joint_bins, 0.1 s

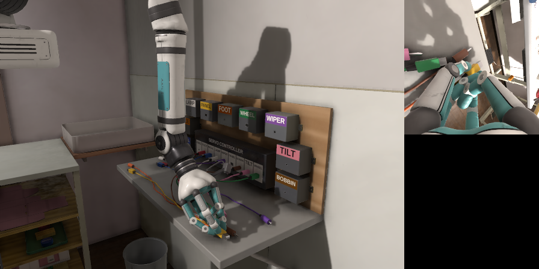R joints 24 80 102 52 -43 84, 441 -319 29, 13 -65 -75, -95 -31 10, 13, tips 0 -15 150, -20 6 98, 10 13 147, -5 11 146, 9 3 130. Torso joints 970. Base. Camera 85 -833 415, 51 83 -24, 85 -53 -2

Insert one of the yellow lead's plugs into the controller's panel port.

128 120 135 116 128 130 0 128 128 128 128 128 128 128 128 128 128 128 128 128 128 128 128 128 128 128
